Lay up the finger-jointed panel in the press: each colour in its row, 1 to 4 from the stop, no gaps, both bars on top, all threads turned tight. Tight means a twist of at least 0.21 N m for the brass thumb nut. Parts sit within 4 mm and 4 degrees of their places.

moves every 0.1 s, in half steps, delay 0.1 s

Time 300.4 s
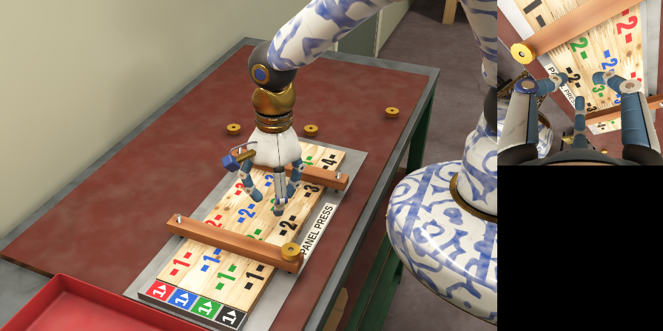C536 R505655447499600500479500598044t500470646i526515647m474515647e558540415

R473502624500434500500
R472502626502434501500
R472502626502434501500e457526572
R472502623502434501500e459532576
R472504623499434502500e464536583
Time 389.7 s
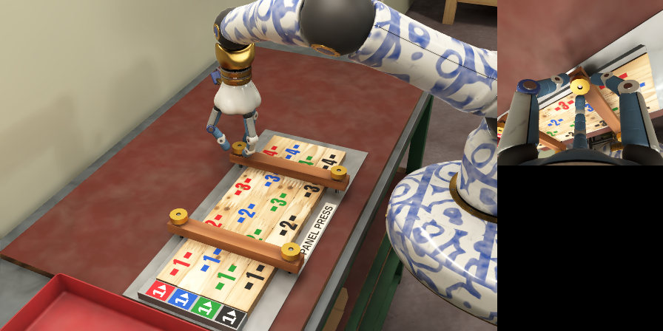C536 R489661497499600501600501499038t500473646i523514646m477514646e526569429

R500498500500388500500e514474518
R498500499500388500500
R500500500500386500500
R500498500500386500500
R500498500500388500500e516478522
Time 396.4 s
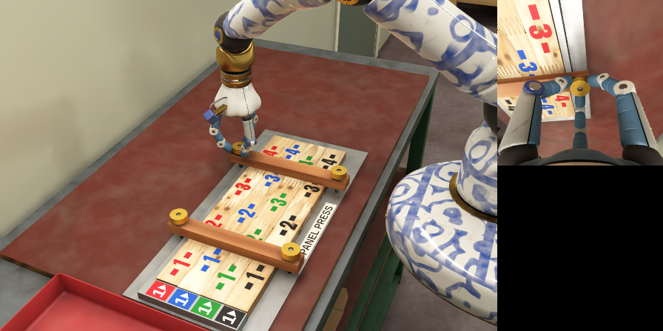C536 R489662497499600500464499593026t500479646i518510646m482511645e534557442

R500498500500612500500
R500498500500614500500
R500498500500614500500
R500500500500614500500e483526473
R500498500500614500500
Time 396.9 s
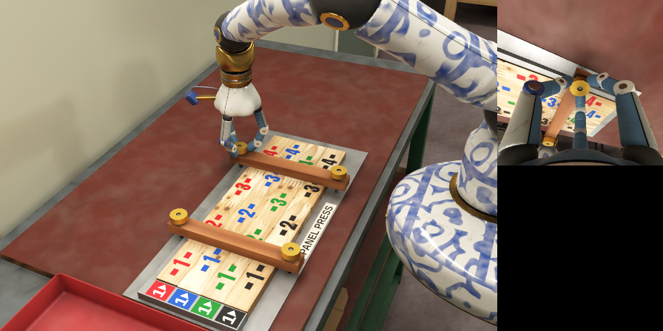C536 R489662497499600500561500579026t500479646i519509646m482511645e530563435

R500498500500614500500i480493490m515486491
R502498501500614500500e485530477
R502498501500614500500i479495490m512484491
R500498503500614500500
R500498503500616500500i476498489m510481491
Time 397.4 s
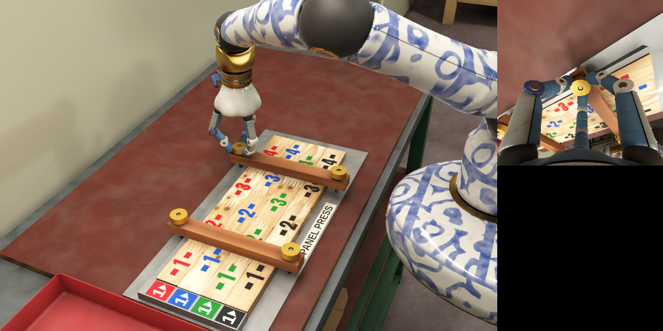C536 R489662496499600501599501490025t500479646i521506645m486514645e526570429

R500498503500602500500i475500489m508479491
R500498500498562499500i477504491m507476491e492520491
Ri477507491m506472490
Rt501514493i476509491
R501498498
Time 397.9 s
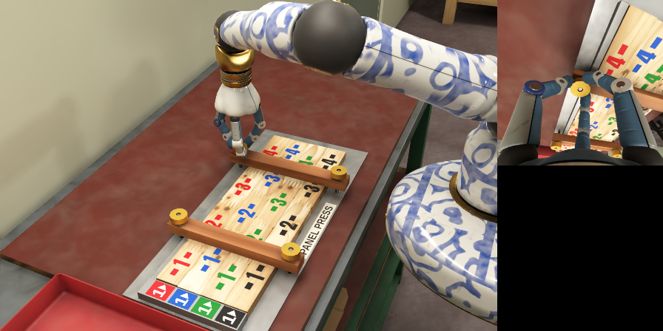C536 R489662497499600500578501438025t500480645i519501644m488518645e524575426

Rt501510496i484506495m508484494
Rt500502499i496501499m501496499
Rt500499500i501500500m499500500
Rt500498500i501501500m498500500
Rt500498500i501503500m497500500
Rt500498500i501503500m496500500
Rt500494500i505507501m492500501
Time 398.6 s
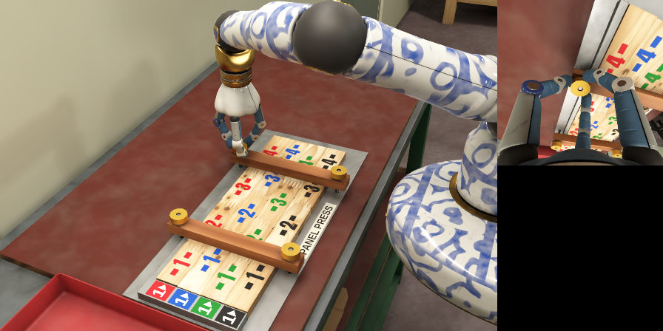C536 R489662497499600500578501438030t500478646i522500645m488520645e524575426

Ri505511501m491498501
Ri503510501m492497501
Rt500498501i500507501m495497501
R502492501m497498501
R504466498500496500500m498498501
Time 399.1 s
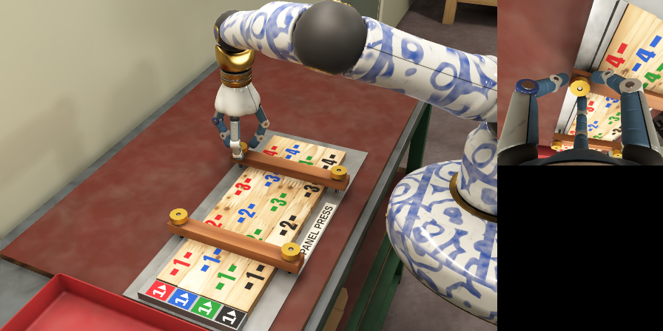C536 R489662497499600500578501437042t500471646i526513646m477517646e524575426

R512450494500480500500
R532464484500446500500
R552486476500418500500
R561498471500404500500e540444480
R561500471501400498500e543446485
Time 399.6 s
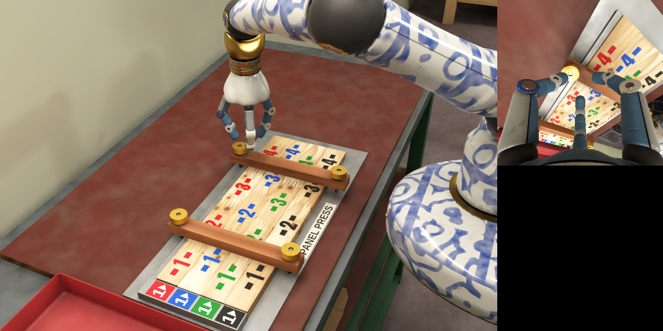C536 R496655494499600500595501467043t500471647i526514646m475515647e529565424

R560500469501400498500e548444493
R560498469500400500500e551440498
R561498471500400500500
R561500471501398498500
R561500471501398498500
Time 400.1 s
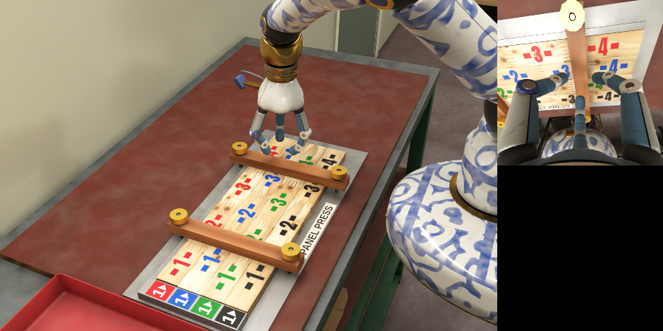C536 R512655486498600501584501554043t500471647i526514646m475515647e542550422

R561498471500400497500
R562498469500400497500
R561498471498400499500
R560500469498400499500
R556502471500408500500e562470523
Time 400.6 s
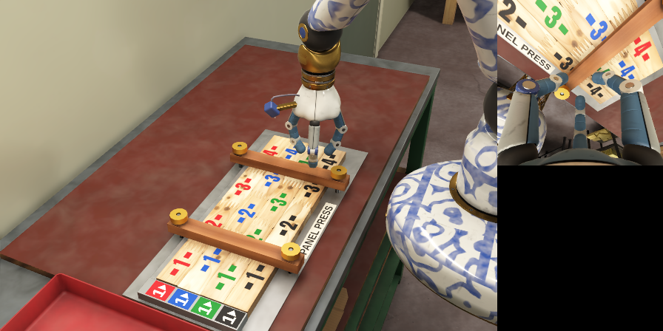C536 R528655478499600500509500600043t500471647i526514646m475515647e561535429

R544512478501428498500e540482517
R531522485501450498500e509496514
R515534493498476499500e478508509
R506536499498494499500e465514507
R500522500
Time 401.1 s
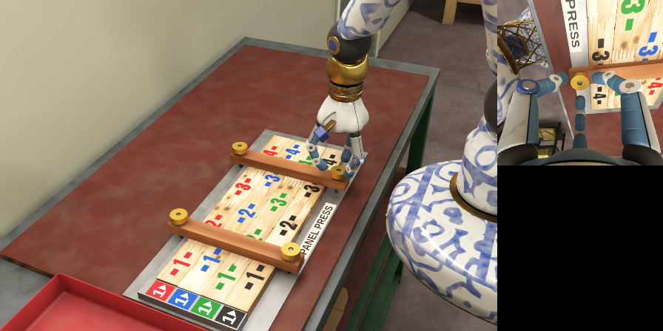C536 R538659472499600500454499589043t500471647i526514646m475515647e568532433

hold
hold
R499500502500500500500
R499500502
Rt500505500i497499500m504498500
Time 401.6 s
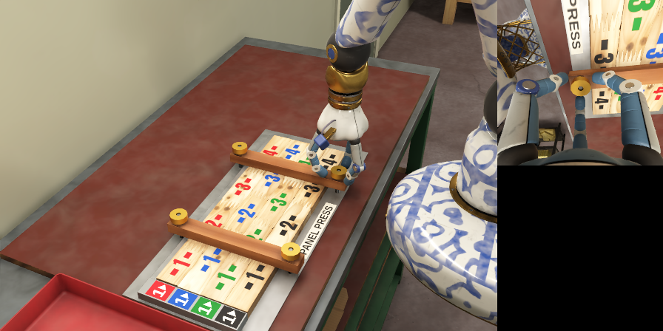C536 R538662473499600500454500589043t500471647i526514646m475515647e565533434

Rt500506500i492496500m505497500
Rt500506500i491495500m505497500
Rt500506500i496498500m505497500
Rt500501499m502499499
Rt500505498i494496497m506496497
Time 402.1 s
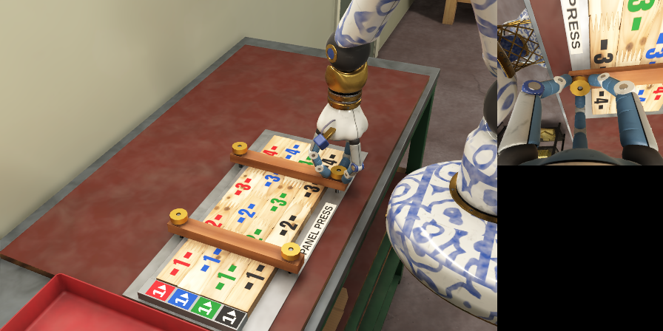C536 R538662473499600500454500589030t500477647i520511647m480512647e565533434

Rt500508496i489493494m510494495
Rt500511495i486491492m513492493
R500498500500510500500i486492493
R500498500500540500500i487492494m512494494
R500498500500568500500
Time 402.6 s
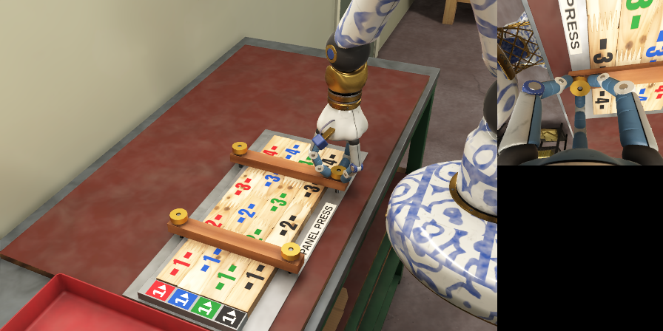C536 R538662473499600500459500591026t500479646i519510646m482511646e565533434

R500498500500580500500i486494494m511492495
R497498500500572500500t500511495i482495492m510489494
R497498500500544500500t500513495i479495491m511487493
Rt500514493i477494489m513486491
Rm513485491
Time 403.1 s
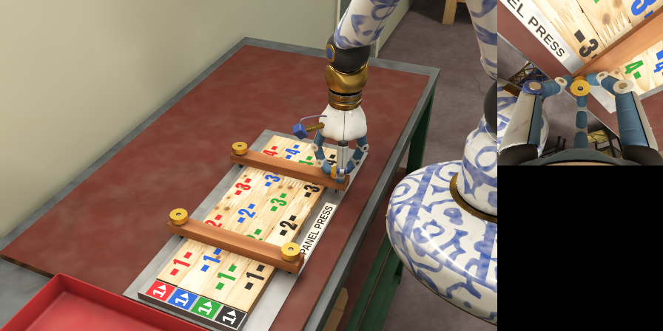C536 R538662473500600500511500599026t500479646i520508646m485513645e562535430

Rt500514493i477495489
R499498502502512501500
R499498502500544500500e488508479
R499498502500574500500i477496489m512484491
R497498500500588500500
